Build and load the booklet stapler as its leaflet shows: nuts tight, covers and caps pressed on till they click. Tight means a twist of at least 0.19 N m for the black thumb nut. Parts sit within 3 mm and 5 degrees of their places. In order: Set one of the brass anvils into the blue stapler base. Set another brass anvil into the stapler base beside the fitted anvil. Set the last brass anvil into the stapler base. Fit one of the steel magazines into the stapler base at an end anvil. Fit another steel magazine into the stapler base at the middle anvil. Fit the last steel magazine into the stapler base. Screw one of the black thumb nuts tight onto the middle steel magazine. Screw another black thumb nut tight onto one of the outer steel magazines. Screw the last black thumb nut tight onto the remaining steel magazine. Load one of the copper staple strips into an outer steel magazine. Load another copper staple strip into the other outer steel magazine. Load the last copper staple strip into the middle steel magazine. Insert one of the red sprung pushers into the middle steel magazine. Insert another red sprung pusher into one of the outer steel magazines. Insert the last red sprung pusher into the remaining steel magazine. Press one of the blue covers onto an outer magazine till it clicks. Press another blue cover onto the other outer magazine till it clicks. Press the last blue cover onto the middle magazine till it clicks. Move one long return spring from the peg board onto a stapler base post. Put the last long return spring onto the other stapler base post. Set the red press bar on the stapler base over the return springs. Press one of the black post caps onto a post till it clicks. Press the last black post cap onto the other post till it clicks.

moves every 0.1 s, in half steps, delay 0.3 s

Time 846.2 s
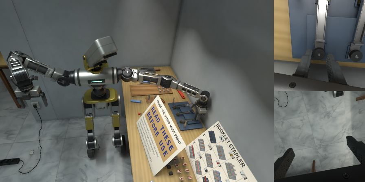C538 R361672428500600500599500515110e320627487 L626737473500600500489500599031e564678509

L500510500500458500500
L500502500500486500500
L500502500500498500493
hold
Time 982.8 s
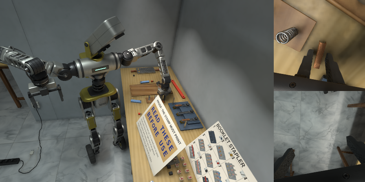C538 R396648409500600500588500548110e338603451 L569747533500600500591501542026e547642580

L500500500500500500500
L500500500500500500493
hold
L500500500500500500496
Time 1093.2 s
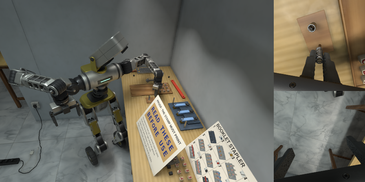C538 R416671403500600500579500561110e352627435 L552732535500600499538500593015e528682603

L524460458500492500500
L530466450500490500500
L534472444500488500500
L537478439499488498500
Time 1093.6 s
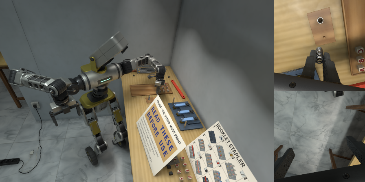C538 R416671403500600500579500561110e352626435 L555720530500600500533500594015e535679598

L540484432497486499500
L545490426498484501500
L550496416500482500500
L557498405499478498500
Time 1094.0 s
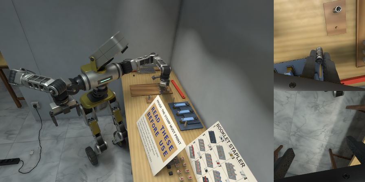C538 R416671403500600500579500561110e352626435 L562714518500600501525499597015e546671587

L561500397499476498500e533458398
L564500394499476498500
L567500391499478498500
L565504392497480499500
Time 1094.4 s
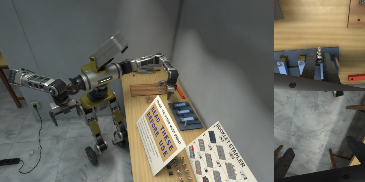C538 R416671403500600500579500561110e352626435 L573712499500600500511500599015e556662569

L563506397497482497500
L557510405499484498500e487502372
L549516420499488498500
L540520438499492496500
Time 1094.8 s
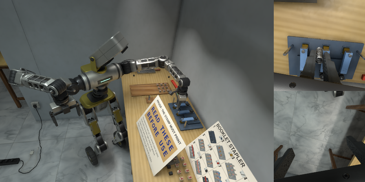C538 R416671403500600500579500561110e352627435 L587713476499600500494500600015e560657542

L526522464499496498500
L513520483499498498500
L505512496
hold
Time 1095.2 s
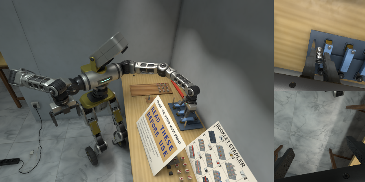C538 R416671403500600500579500561110e352627435 L598716458500600500484500599015e556659516

hold
hold
L503502501
L504502501501500502500
